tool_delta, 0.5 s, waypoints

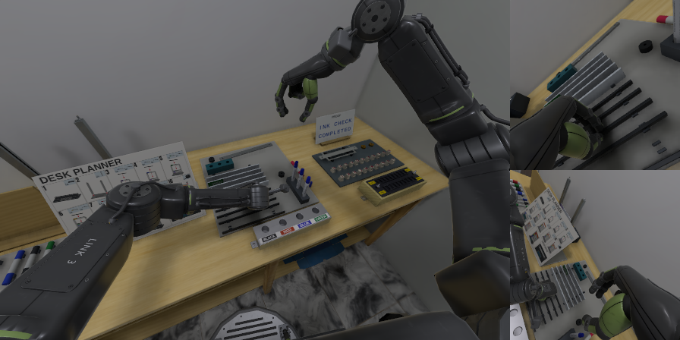R 96 230 418, 0 100 0, -82 0 58, 36, tips 15 21 124, 24 72 125, 6 73 125, -10 40 66, -22 39 60. L -16 629 411, 0 100 -1, 36 -1 -93, 0, tips 15 -42 122, 24 -54 126, 6 -54 125, -10 -40 61, -21 -40 55. Base. Head -9 46. Camera 655, 0 72 69, 100 0 0

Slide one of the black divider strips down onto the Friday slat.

R495516539500500508471t501515498i500487499m500487499r500500500l500500500 L499501467500500500500t508456468i493529483m499525483r500499497l500499498 B500500500
